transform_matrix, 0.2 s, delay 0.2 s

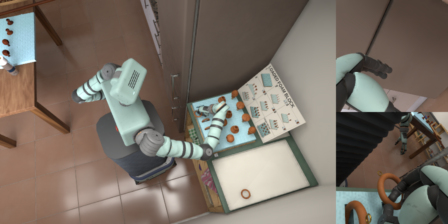R 437 -105 900, -4 3 -100, -59 81 5, 0, tips 15 29 90, 16 47 91, 5 37 56. L 83 384 692, 17 29 -94, -98 8 -16, 81, tips 13 10 103, 18 -89 104, 3 -90 105. Base. Camera 22 -555 2216, 15 39 -91, 90 -43 -3
right matrix: -0.810 -0.586 -0.037 0.437 -0.587 0.809 0.030 -0.105 0.012 0.046 -0.999 0.900; gripper: 0.000; thumb: 0.015 0.029 0.090; index: 0.016 0.047 0.091; middle: 0.005 0.037 0.056
left matrix: -0.026 -0.985 0.172 0.083 -0.955 0.075 0.287 0.384 -0.296 -0.157 -0.942 0.692; gripper: 0.081; thumb: 0.013 0.010 0.103; index: 0.018 -0.089 0.104; middle: 0.003 -0.090 0.105
base: 0.000 0.000 0.000

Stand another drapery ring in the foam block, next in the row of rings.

right matrix: -0.799 -0.599 -0.051 0.439 -0.601 0.798 0.041 -0.105 0.017 0.063 -0.998 0.881; thumb: 0.015 0.032 0.089; index: 0.016 0.044 0.089
left matrix: -0.026 -0.985 0.172 0.083 -0.954 0.075 0.289 0.384 -0.297 -0.157 -0.942 0.692
